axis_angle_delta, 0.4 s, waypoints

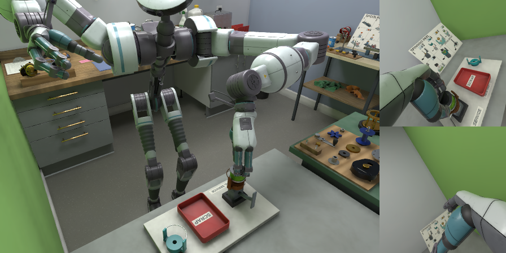R 595 -348 518, 57 73 -38, 82 -54 19, 119, tips 21 -14 152, 30 130 154, 6 130 155. L 724 47 171, -1 1 -100, -95 32 1, 41, tips 21 -28 153, 33 -90 154, 9 -89 154. Base. Camera 1271 -335 735, -78 31 -54, 37 93 0

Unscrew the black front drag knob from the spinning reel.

right position: 0.0 -0.1 0.0; thumb: 0.0 0.0 0.0
left position: 0.1 0.1 0.1; rotation: -0.02 0.00 -1.00 32.5; gripper: 3.8; thumb: 0.0 0.0 0.0; index: 0.0 0.3 0.0; middle: 0.0 0.0 0.0
base: 0.0 0.0 0.0
